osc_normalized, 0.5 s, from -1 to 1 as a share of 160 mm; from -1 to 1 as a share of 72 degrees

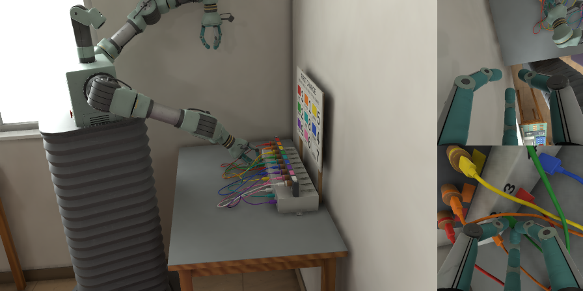R 660 -109 44, 71 -24 -66, -63 22 -75, 11, tips 0 -11 147, 6 14 146, -6 14 147. L 597 179 528, 0 0 -100, 0 -100 0, 30, tips 0 23 147, 20 -11 147, -20 -11 147. Camera -118 -1737 902, 32 86 -39, 93 -37 -7

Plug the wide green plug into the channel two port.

[0.008, -0.006, 0.021, 0.000, 0.000, 0.000, 0.84, 0.000, 0.000, 0.000, 0.015, -0.040, -0.005, -0.010, -0.036, -0.005, -0.002, 0.001, 0.000, 0.000, 0.000, 0.000, 0.57, 0.000, 0.000, 0.000, 0.000, 0.000, 0.000, 0.000, 0.000, 0.000]
